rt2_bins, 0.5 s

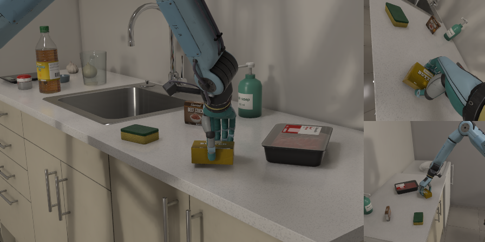R 661 320 947, 0 0 -100, -5 100 0, 56, tips 15 10 124, 21 81 125, 4 81 125, -12 81 122, -27 82 109. Camera 768 -833 1326, -15 96 -26, 99 15 -3

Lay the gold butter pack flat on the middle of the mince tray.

0 165 146 174 128 128 100 145 128 128 128 128 128 128 128 128 128 128 128 128 128 128 128
